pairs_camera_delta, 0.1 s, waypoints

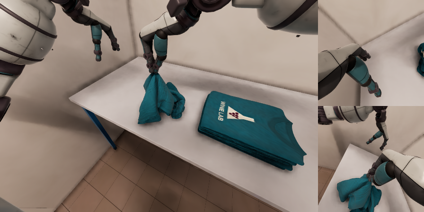R -20 -138 380, -9 63 77, -72 -57 39, 0, tips 19 51 152, 30 59 154, 5 65 153. L -251 -266 521, 0 70 72, -30 68 -67, 119, tips 22 14 152, 30 -130 154, 6 -130 154. Base. Head 17 46. Camera 426, 0 -70 -72

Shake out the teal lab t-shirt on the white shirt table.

R: position x=+3 y=-27 z=-12 rotation rx=+1.0 ry=+0.6 rz=+1.5 thumb thumb_x=+8 thumb_y=+32 thumb_z=-15 index index_x=-3 index_y=-22 index_z=-11 middle middle_x=+2 middle_y=-9 middle_z=-5 | L: position x=+0 y=+0 z=+0 | base forward=+0 left=+0 turn_left=+0.0
